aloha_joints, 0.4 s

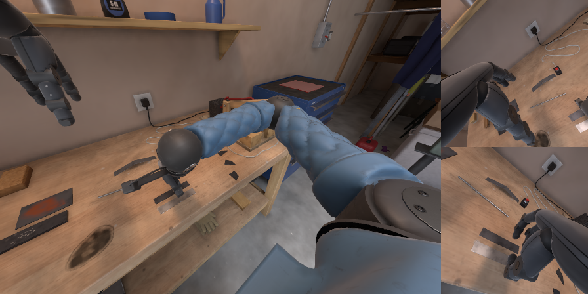R joints 98 37 -85 135 58 -103 100, 449 -124 952, -1 -1 -100, 99 -14 -1, 17, tips 17 23 108, 26 69 109, 6 44 75, -13 40 67. L joints 117 7 -60 90 70 -116 73, 498 -4 1207, 0 0 -100, -100 0 0, 96, tips 17 13 122, 29 -106 123, 6 -107 125, -18 -107 121. Torso joints 283. Camera 154 -55 1298, 62 -50 -60, -63 -78 0
[2.049, 0.126, -1.055, 1.565, 1.217, -2.020, 1.273, 1.00, 0.017, 0.013, 0.122, 0.029, -0.106, 0.123, 0.006, -0.107, 0.125, -0.018, -0.107, 0.121, 1.717, 0.647, -1.478, 2.349, 1.005, -1.794, 1.752, 0.18, 0.017, 0.023, 0.108, 0.026, 0.069, 0.109, 0.006, 0.044, 0.075, -0.013, 0.040, 0.067, 0.283]

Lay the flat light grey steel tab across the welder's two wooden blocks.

[2.048, 0.127, -1.054, 1.567, 1.217, -2.020, 1.274, 1.00, 0.017, 0.013, 0.122, 0.029, -0.106, 0.123, 0.006, -0.107, 0.125, -0.018, -0.107, 0.121, 1.665, 0.551, -1.530, 2.302, 0.914, -1.804, 1.812, 0.18, 0.017, 0.023, 0.107, 0.026, 0.070, 0.109, 0.006, 0.044, 0.075, -0.013, 0.040, 0.067, 0.283]
